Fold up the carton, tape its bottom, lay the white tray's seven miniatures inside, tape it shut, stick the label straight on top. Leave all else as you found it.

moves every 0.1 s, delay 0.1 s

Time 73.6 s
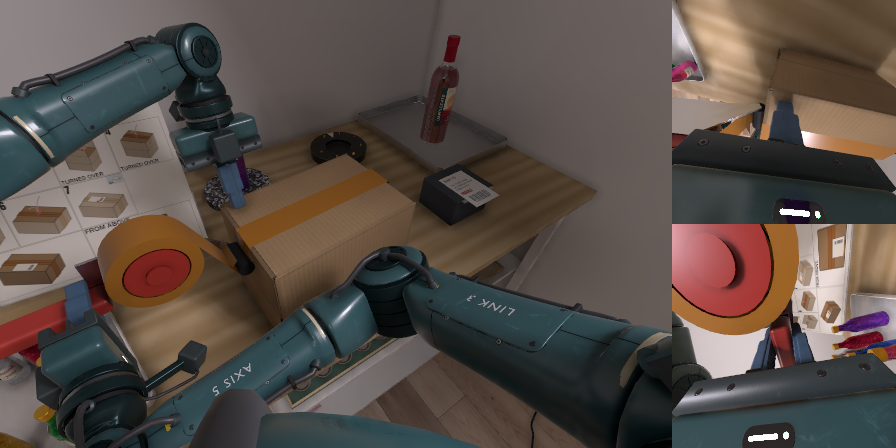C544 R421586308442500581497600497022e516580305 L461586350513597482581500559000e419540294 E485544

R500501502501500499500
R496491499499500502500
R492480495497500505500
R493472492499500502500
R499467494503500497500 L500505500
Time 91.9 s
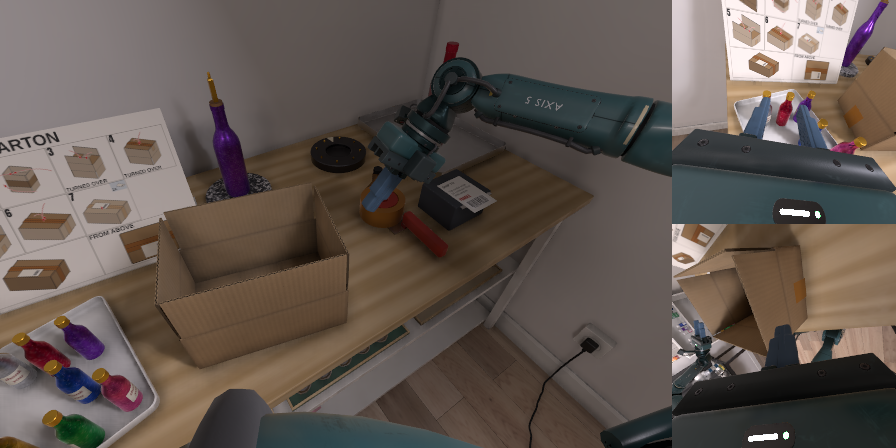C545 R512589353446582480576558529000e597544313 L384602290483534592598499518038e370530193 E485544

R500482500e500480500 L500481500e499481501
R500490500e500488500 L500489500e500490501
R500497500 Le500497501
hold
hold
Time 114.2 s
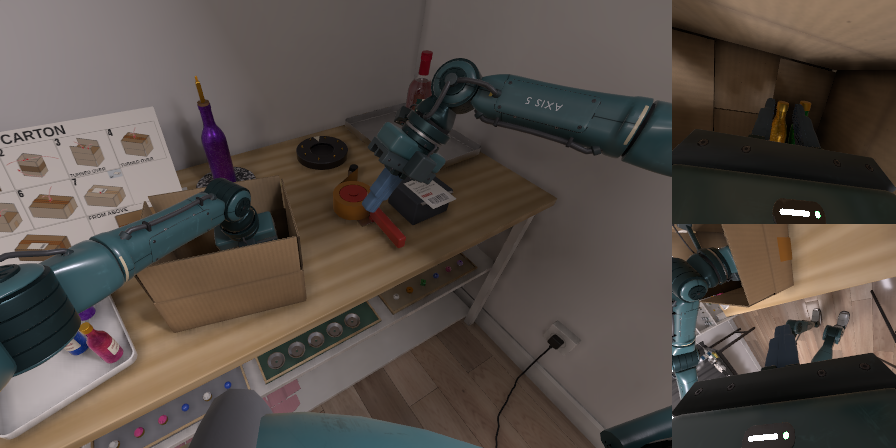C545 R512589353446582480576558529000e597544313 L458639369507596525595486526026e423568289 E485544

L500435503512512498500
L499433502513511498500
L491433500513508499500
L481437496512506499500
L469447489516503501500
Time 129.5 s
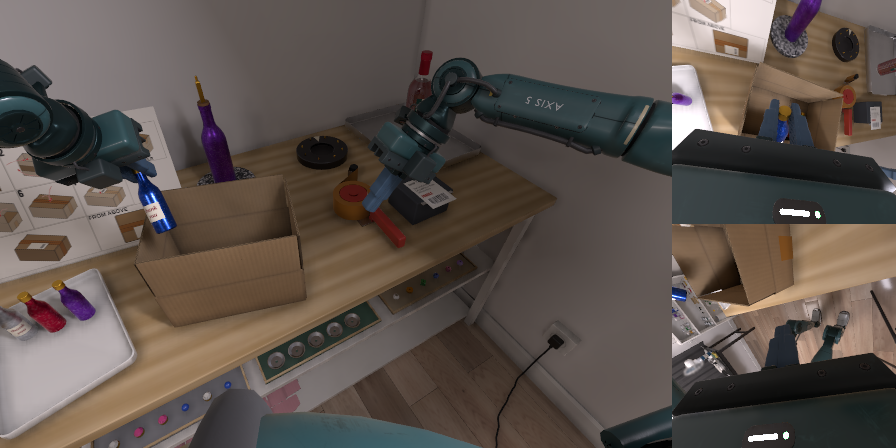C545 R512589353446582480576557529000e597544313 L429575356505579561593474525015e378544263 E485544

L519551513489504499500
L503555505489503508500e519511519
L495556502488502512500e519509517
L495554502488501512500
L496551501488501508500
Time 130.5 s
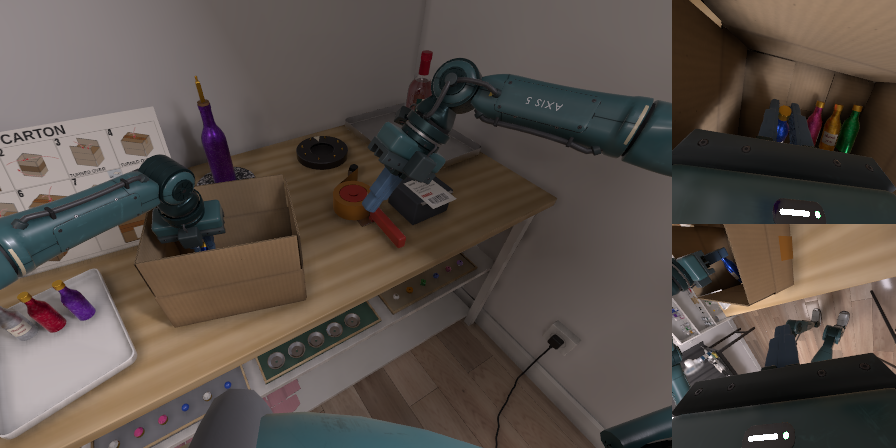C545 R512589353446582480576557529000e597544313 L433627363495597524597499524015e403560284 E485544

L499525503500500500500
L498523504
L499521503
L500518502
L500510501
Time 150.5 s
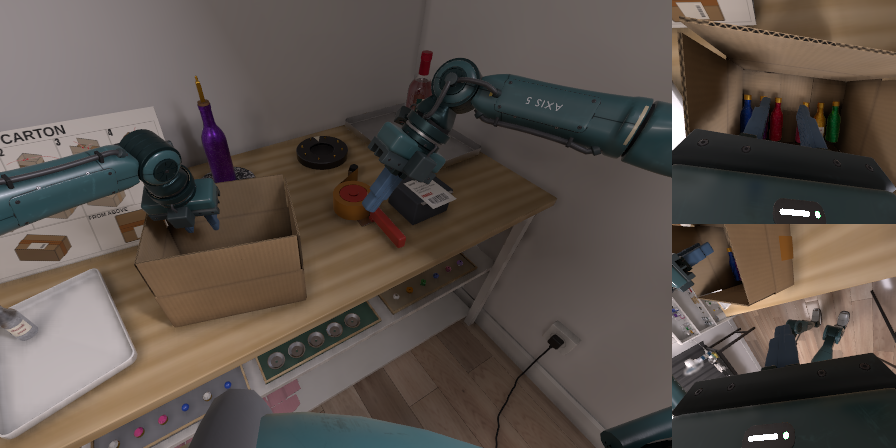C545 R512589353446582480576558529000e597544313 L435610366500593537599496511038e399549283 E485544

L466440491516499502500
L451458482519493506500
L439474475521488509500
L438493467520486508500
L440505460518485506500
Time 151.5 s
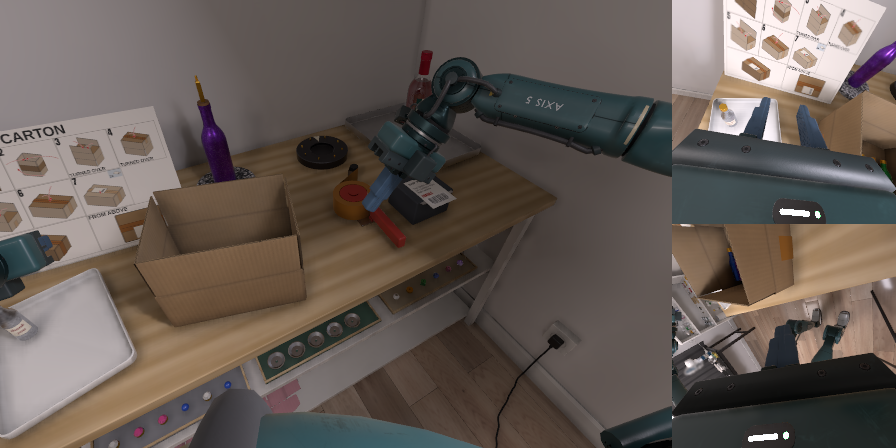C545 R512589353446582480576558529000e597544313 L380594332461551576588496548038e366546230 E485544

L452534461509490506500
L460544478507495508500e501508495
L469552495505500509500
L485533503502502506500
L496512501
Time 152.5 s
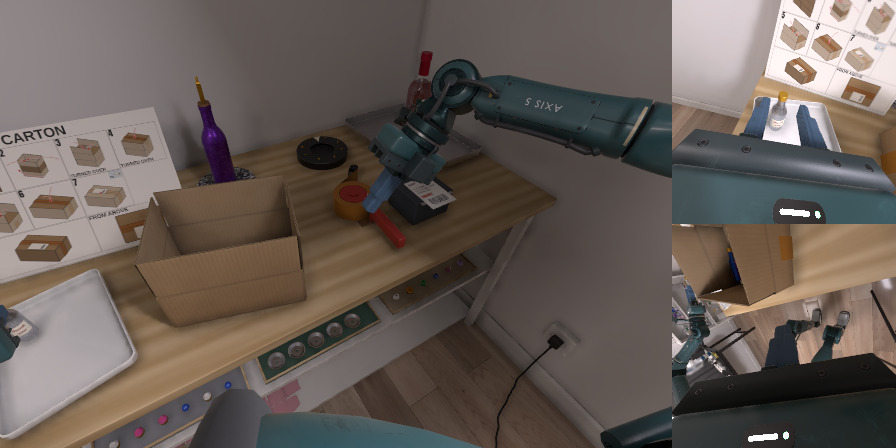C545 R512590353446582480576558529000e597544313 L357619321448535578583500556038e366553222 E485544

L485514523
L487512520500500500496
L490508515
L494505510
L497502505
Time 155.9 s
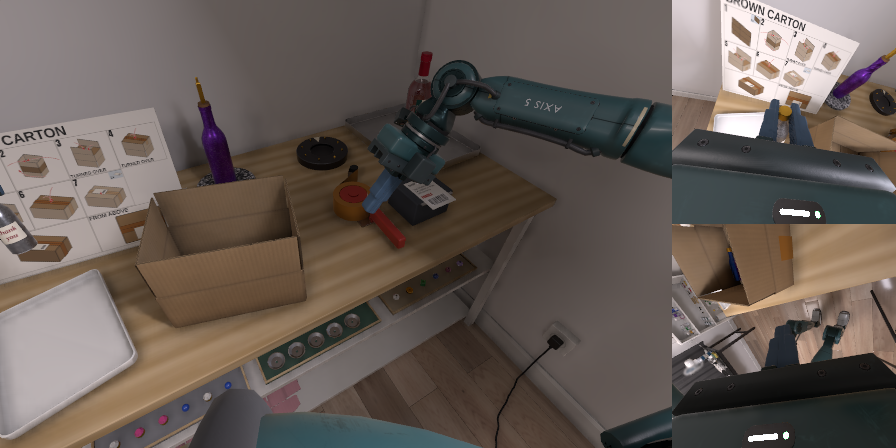C545 R512590353446582480576557529000e597544313 L381570342471559575591491541015e366537232 E485544

L561497521492507492500
L560503520492507492500
L561508520493506491500
L561512520493507491500e523498542
L560517519492507491500e525498539
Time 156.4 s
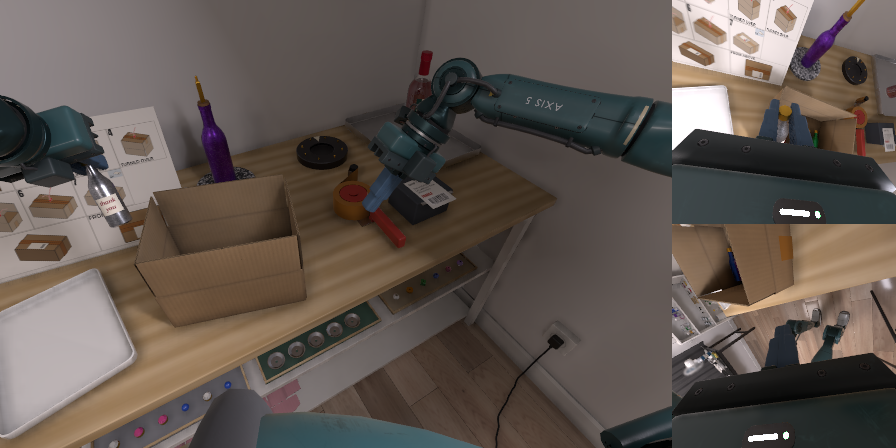C545 R512589353446582480576557529000e597544313 L415569353491573568593481532015e374532256 E485544

L559521518492507491500
L554528517493507491500
L546537514493506493500
L526547509491505500500
L505553505488503508500
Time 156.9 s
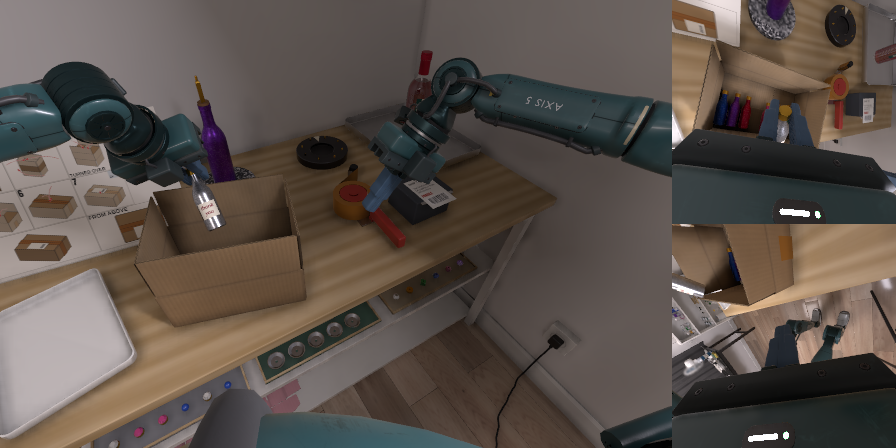C545 R512589353446582480576557529000e597544313 L443581362510581557593471524015e389536276 E485544

L495556502487502512500
L495551501489502512500e526514519
L497531501494501507500e517507512
L498509500498500502500
hold
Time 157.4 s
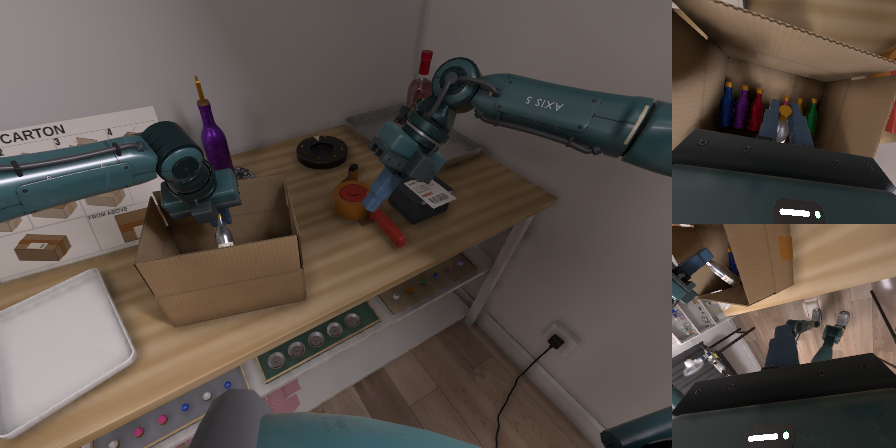C545 R512589353446582480576557529000e597544313 L446609364499592538597491524015e401543285 E485544

hold
L499520501495500502500
L498539502490500503500
L499544502489500503500
L499540502490500503500
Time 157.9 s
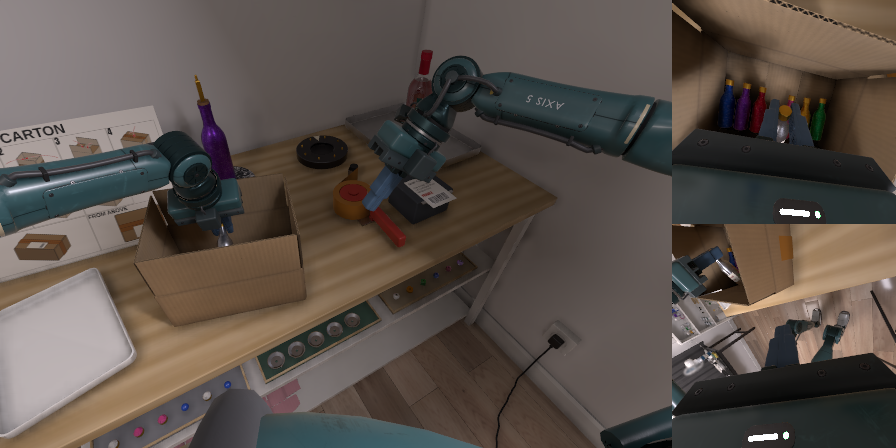C545 R512588353446582480576557529000e597544313 L445617365497595531597495524015e406547288 E485544

L499534501
L499528502
L498525504500501500500
L499524504
L500523503500500500500e514511500
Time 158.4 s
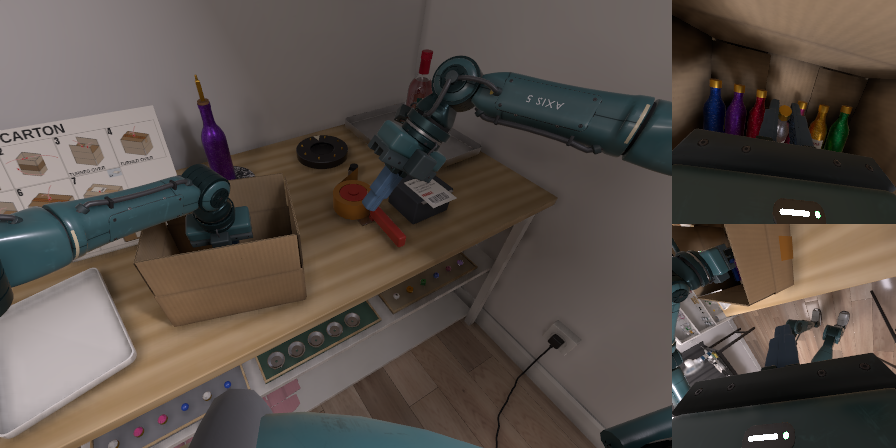C545 R512588353446582480576557529000e597544313 L444635366494597522597500524015e416558290 E485544

L499520502
L500511501
L500505500
hold
hold
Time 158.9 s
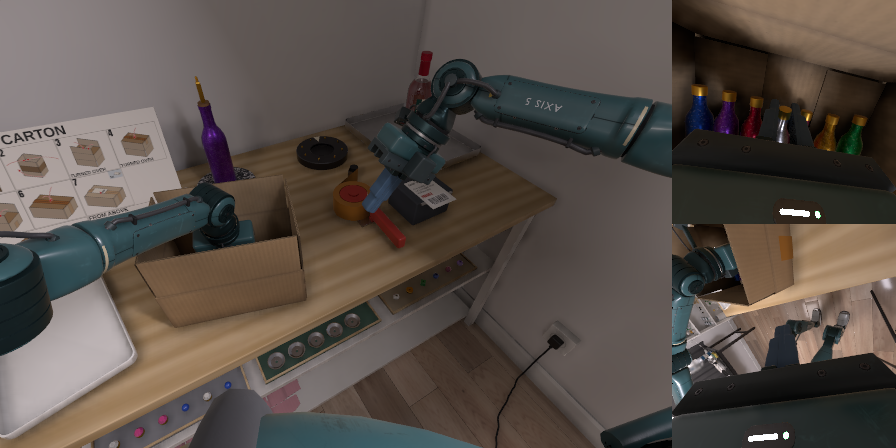C545 R512589353446582480576557529000e597544313 L444644367495597522597500524015e421563291 E485544

L500500500500500500511
hold
hold
hold
L500497500
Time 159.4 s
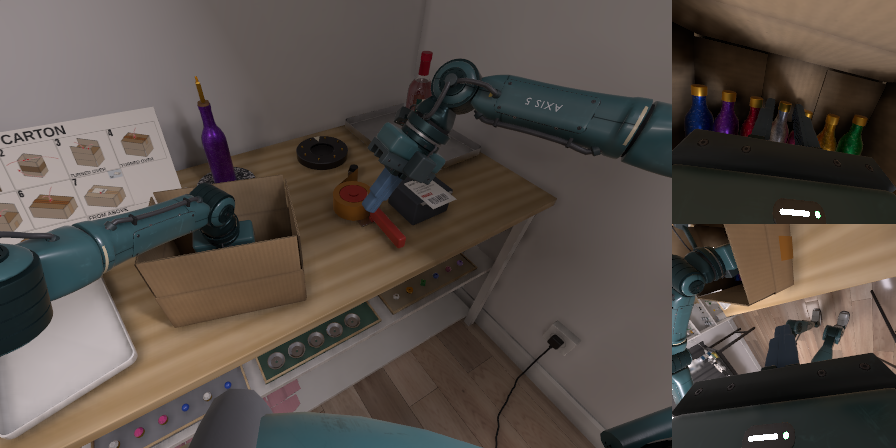C545 R512589353446582480576558529000e597544313 L444644367495597522597500524026e421563291 E485544

L500483501
R498501501501500499516 L500466501500500500516
R487504507505502494500 L500451500
R475506514508504489533 L500442500500500500532e483466501
R469507518510505487500 L499436500e485463500
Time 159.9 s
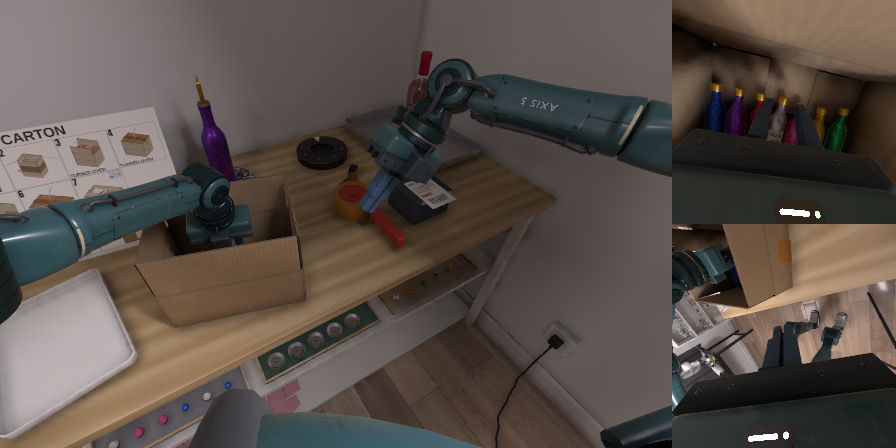C545 R511590353447583481577556530002e595544314 L444634367494597522597500524031e415556291 E485544

R470508518511505487528 L499438498499498499515e487466497
R470507518512505487500 L501437493497493495500e487469497
R471506518511506487500 L502440485495488491500e486474494
R470506518511506487500 L501446473494486489500e477476487
R470507517511505486500 L500453460493486488500e469480481
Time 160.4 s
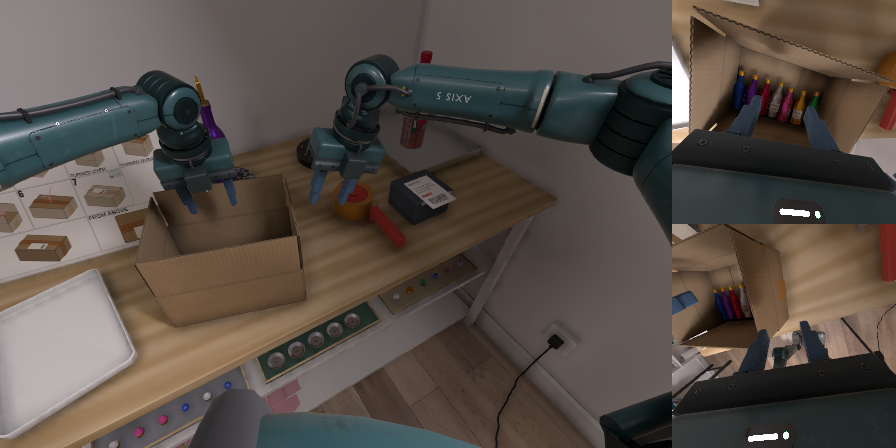C545 R493594364471596505592526529043e574538324 L444596364499598519594495533060e407538289 E485544

R470506517511505486500 L500461451493486488500e463485473
R472505516510505488500 L500468449494487489500e465489472
R483503510507503493500 L500483467496492493500
L501495489
L501500499498499500500
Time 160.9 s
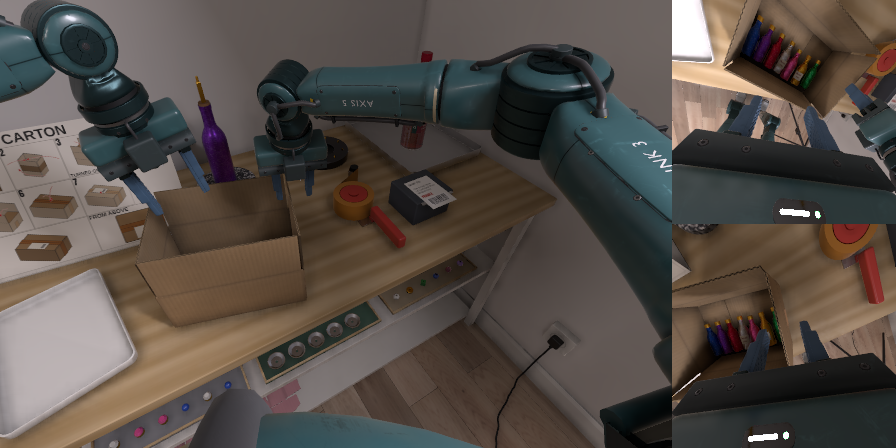C544 R478597372494597523597500523043e549535327 L444577342514598511582482554060e391530277 E485544

hold
hold
L500501500
hold
L501501500
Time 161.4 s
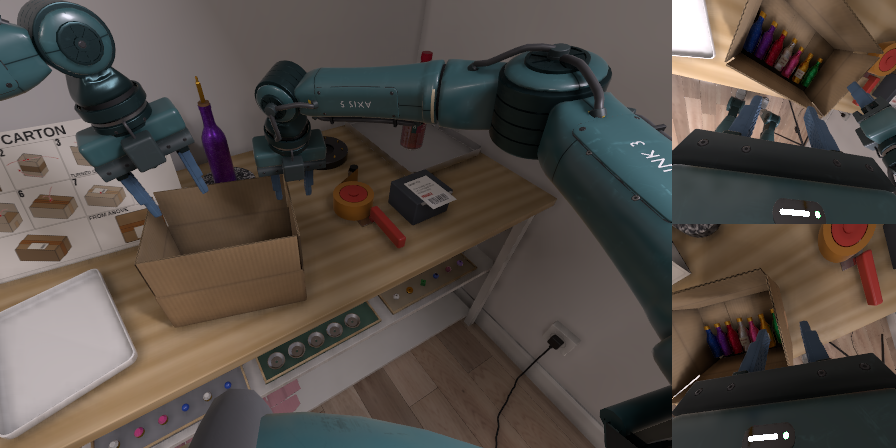C545 R478597372494597524597500523043e549535326 L444577341514599510582483555060e391530277 E485544

L501501500
hold
hold
hold
R497515498500500500491
R495529497500499500482
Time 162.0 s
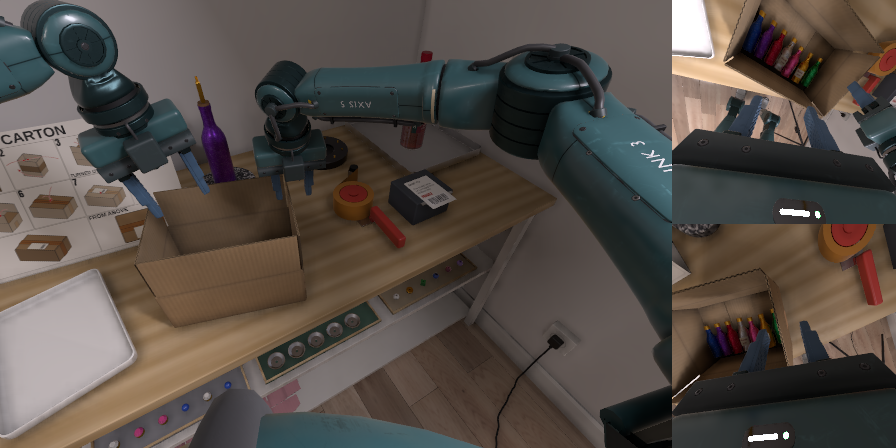C545 R478597372494597524597500523043e549535326 L444577341514599510582483555060e391530277 E485544

R496529498
R499520499
R500510499
R500503500
hold
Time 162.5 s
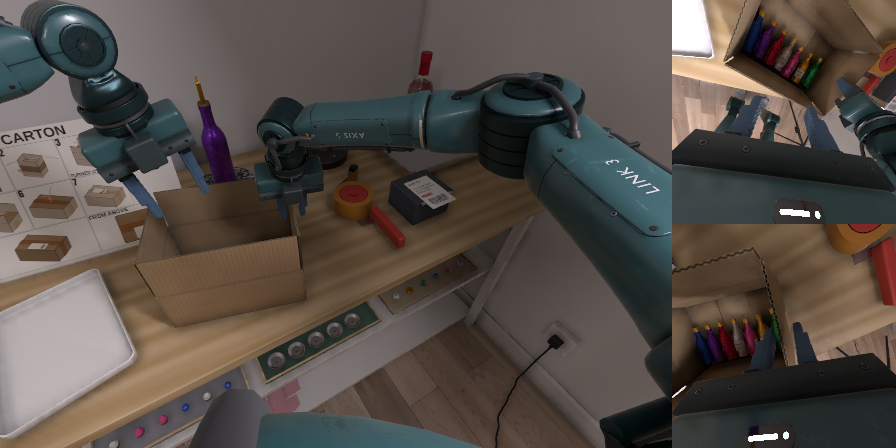C545 R477609371494597524597500524025e547541326 L444577341514599510582483555060e391530277 E485544

R500500500500500500474
hold
hold
hold
hold
R500500500
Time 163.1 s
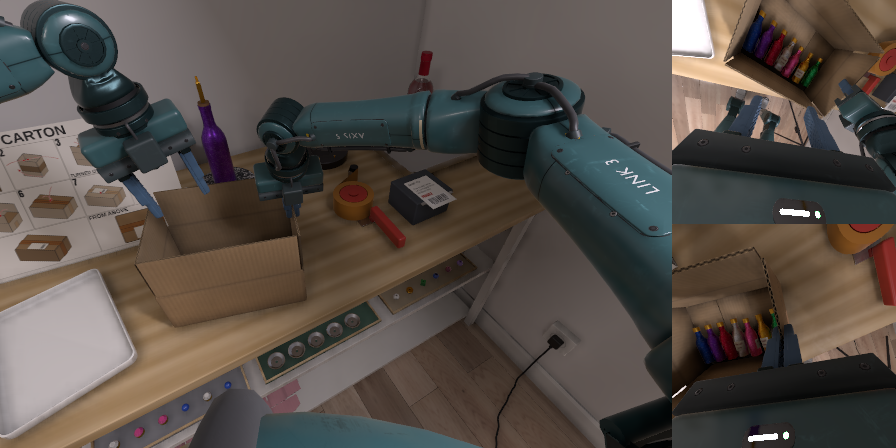C545 R477609371494597524597500524003e547541326 L444577341514599510582483555060e391530277 E485544

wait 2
R510499507500497499500
R520499514500493499500
R525499518500492500500
R524499517499492500500
R524499517500492499500
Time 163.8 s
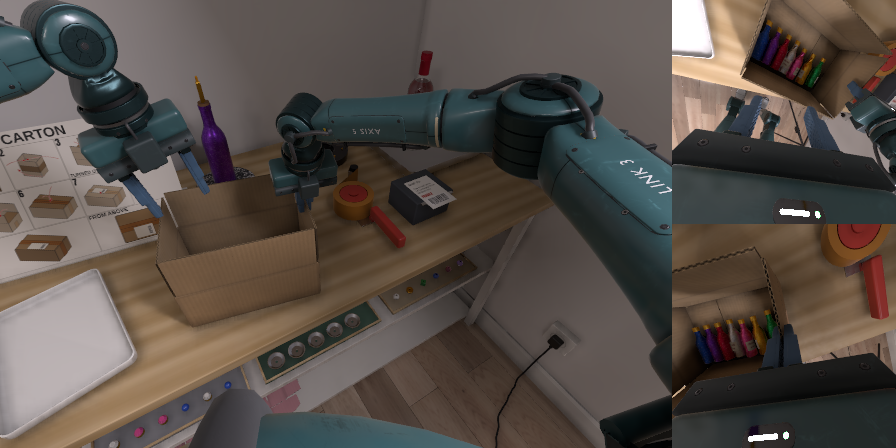C545 R482609375492597523595500531003e552541326 L444577341514599510582483555060e391530277 E485544

R524499516500491499500
R522499515499492500500
R520499514499493500500
R515500510500495499500
R510500506500497499500
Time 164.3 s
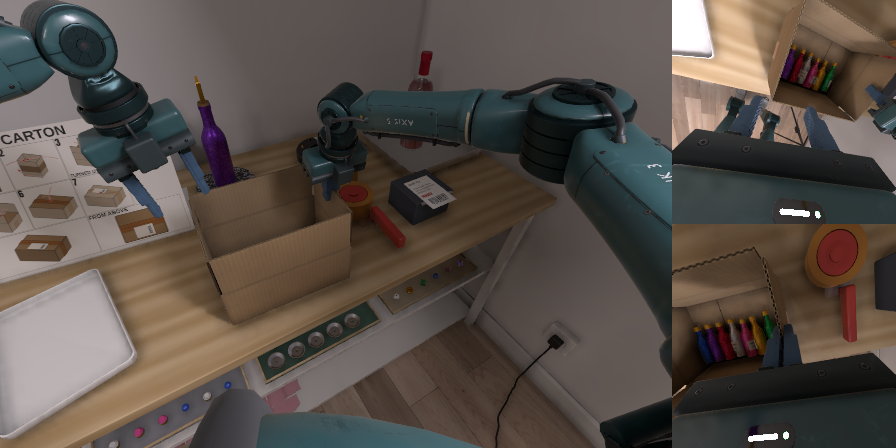C545 R496609385488597522588501547003e560543326 L444577341514599510582483555060e391530277 E485544

R505500503500498499500
hold
hold
R500500500499500499513
hold
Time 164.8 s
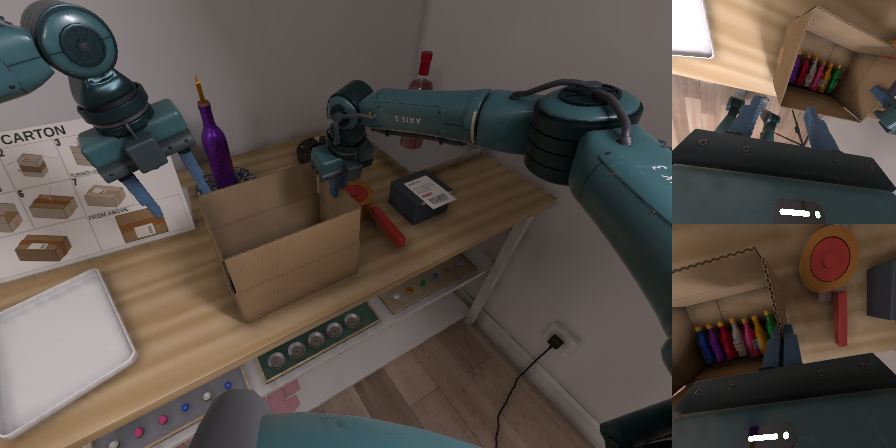C545 R498609387488597522587500549003e561543326 L444577341514599510582483555060e391530277 E485544

R500501499500500500500
hold
R500496500 L501499500500500500517
R500477501 L508496501
R502458501499500501484 L516492501500500500528
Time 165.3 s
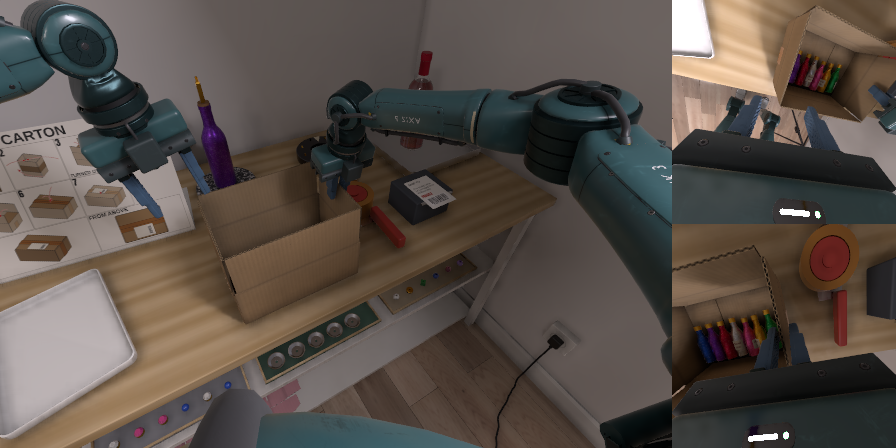C545 R498609387488597521587500549016e561543326 L444577341514599510582483555065e391530277 E485544

R516457502495499504500 L520490501
R532469501490497507500 L521490501500500500526
R541480494485496510500 L520491502
R544487484482495513500 L520491502500500500509
R544491478481495514500 L520491501
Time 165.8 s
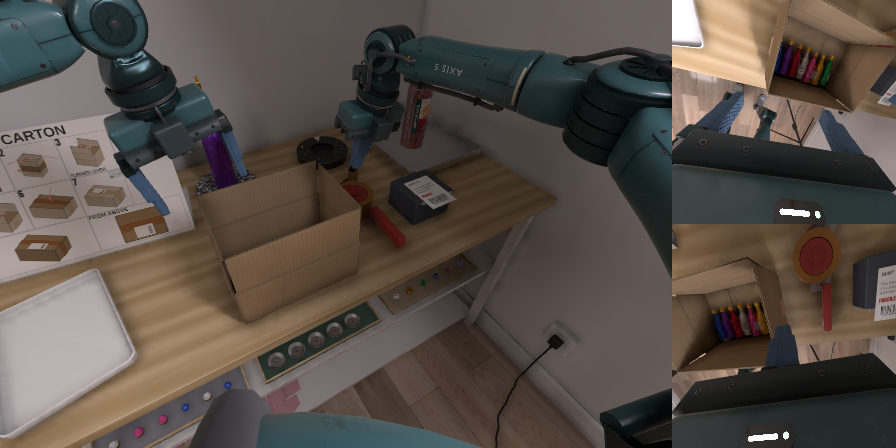C545 R510590386478597507584516552000e571537324 L454572342514599509582483555109e397528281 E485544

R545492476480495514500 L520490501e513492507
R545493475480495514500 L520490502e513491506
R541493477482495513500 L518492502e513493506
R526495485489497509500 L511495501
R508499495496499503500
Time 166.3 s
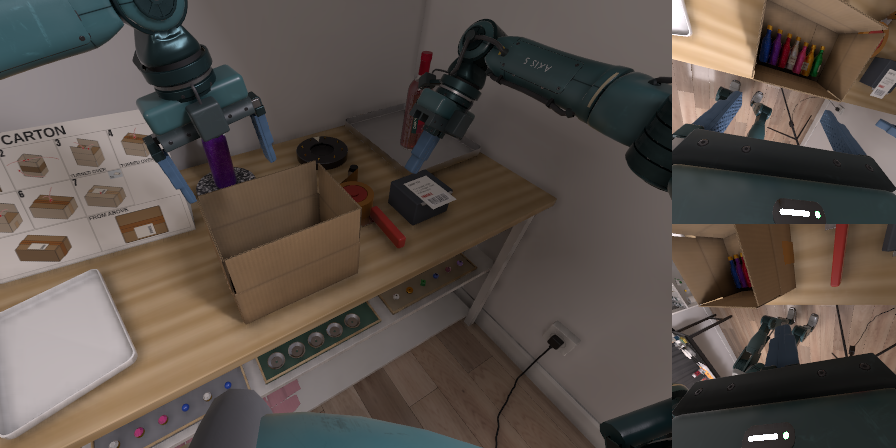C545 R534585374454584472570554547000e586542319 L465567343514599509582483555110e404524286 E485544

L500500500
hold
hold
L500500500
L499499500
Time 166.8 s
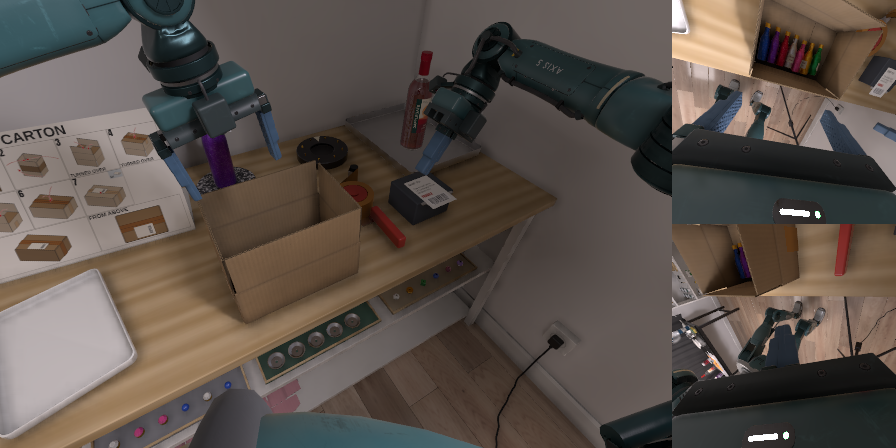C545 R537585373452582468568557546000e587542319 L466567343514599509582483555110e405524286 E485544

hold
hold
hold
B502502499
B507507496
L499500500 B514514492
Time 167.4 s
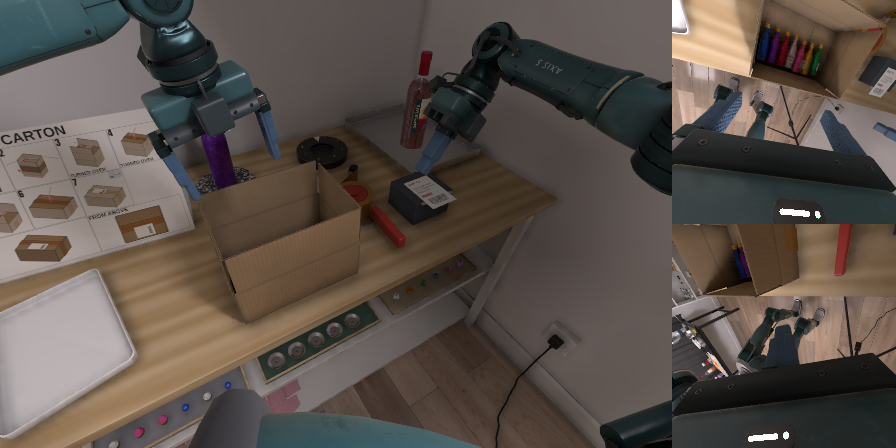C545 R536585373452582468568557546000e587542319 L466566343514599509582483555110e405524286 E485544

R499501501 B522521489
B527526486
B531529484
B533531483
B533532483
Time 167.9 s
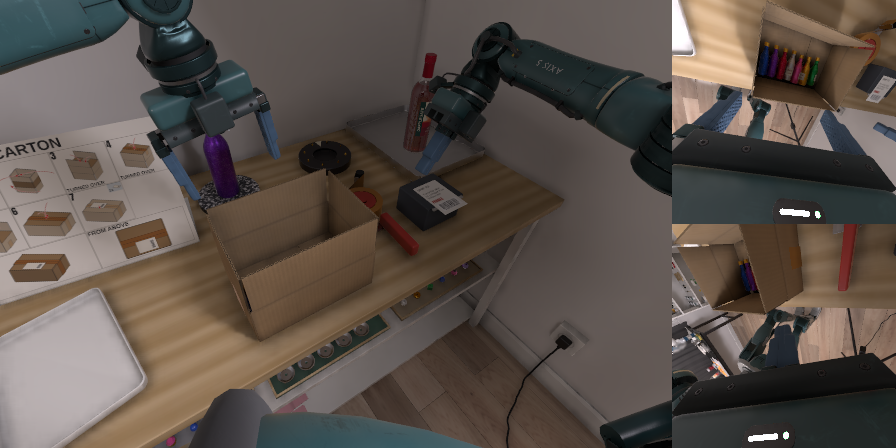C545 R537585373452582469568557546000e587542319 L466566343514599509582483555110e405524286 E485544

B531530484
B526526486
B522522488
B516515491
B508507496
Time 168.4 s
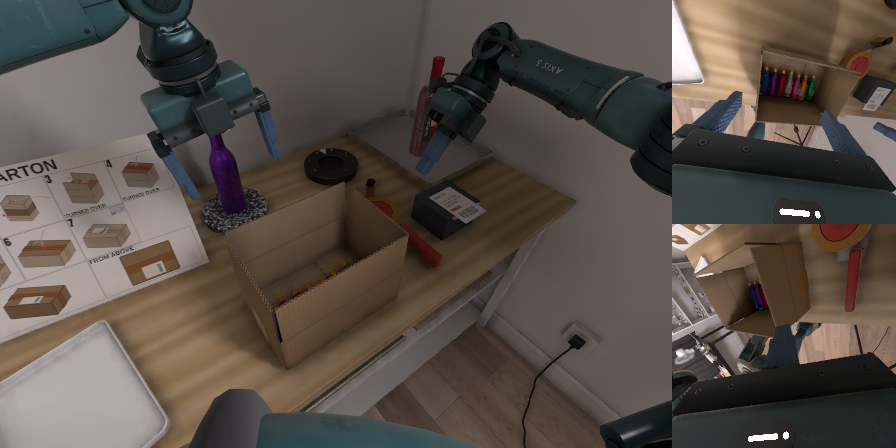C545 R537585373452582468568557546000e587542319 L466566342514599509582483555110e405524286 E485544

hold
hold
hold
hold
hold
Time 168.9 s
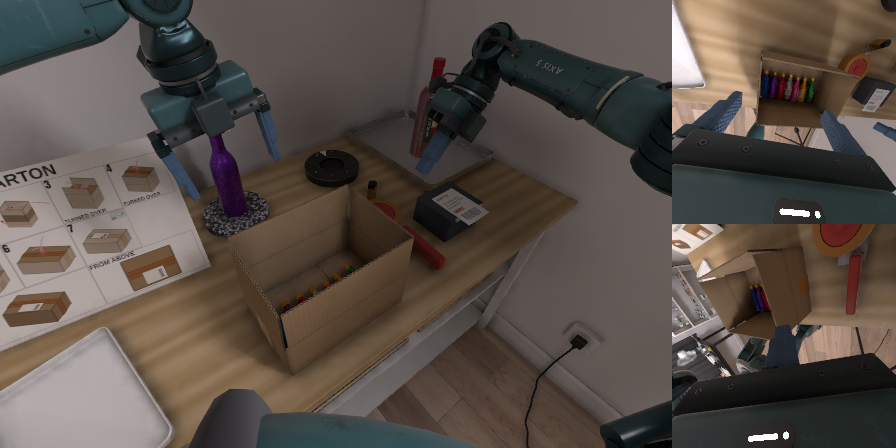C544 R537585373452582468568557546000e587542319 L466566343514599509582483555110e405524286 E485544

hold
hold
R500504500e500504500 L500504500e500504500
R500512500e500512500 L500512500e500512500
R500519500e500519500 L500519500e500519500
R500524500e500522500 L500524500e500523500
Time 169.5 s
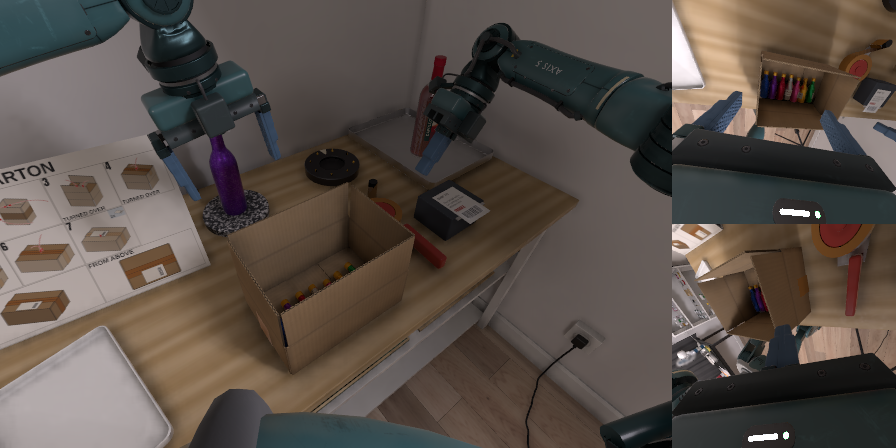C544 R537585373452582469568557546000e587542319 L466567343514599509582483555110e405524286 E485544

R500527500e500524500 L500527500e499525500
R500525500e500523500 L500525500e500523500
R500521500e500521500 L500521500e500521500
R500522500e500522500 L500522500e500522500
R500521500e500522500 L500521500e500522500
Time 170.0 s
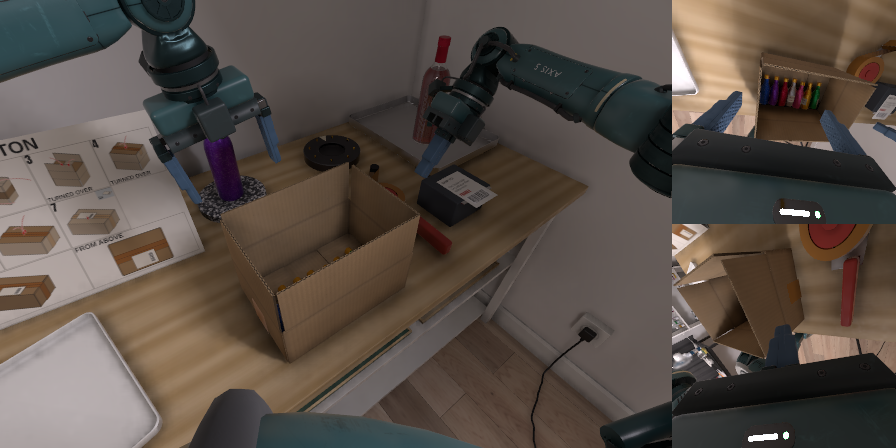C545 R537587373452582468568557546000e587543319 L466568343514599509582483555110e405525286 E485544

R500520500e500521500 L500520500e500521500
R500516500e500519500 L500516500e501518500
R500510500e500513500 L500510500e501512500
hold
hold
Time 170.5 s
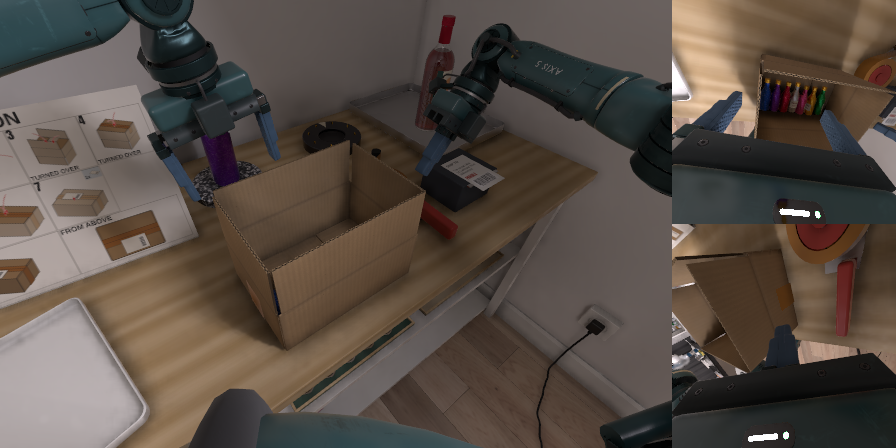C545 R537586373452582468568557546000e587543319 L466567342514599509582483555110e405524286 E485544

hold
hold
R483500484500499500500 L503511493500499500500
R468500470499498500500 L505522486
R476500477499498500500 L504531489500499500500
